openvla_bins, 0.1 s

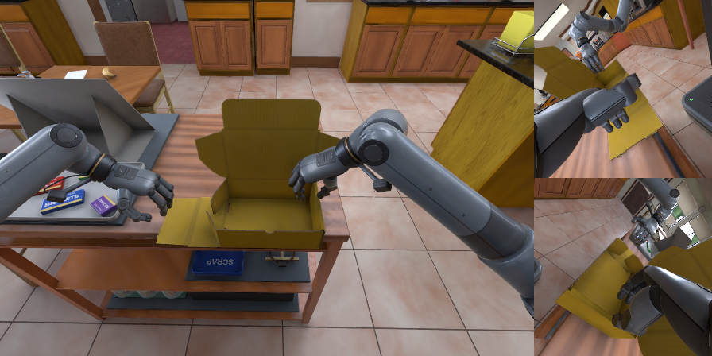R 108 38 588, 2 58 82, -100 -4 6, 28, tips 16 25 123, 26 69 125, 6 69 124, -15 69 121. L -276 78 603, 15 69 71, -99 10 10, 0, tips 81 -76 64, 25 -65 125, 6 -65 125, -14 -66 121. Base. Head 0 45. Camera 1397, 0 -71 -71

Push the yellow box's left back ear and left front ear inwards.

118 131 132 115 135 132 77 128 128 128 128 128 128 128 128 128 128 128 128 128 128 128 128 128 128 0 128 128 128 128 128 128 128 128 128 128 128 128 128 128 128 128 128
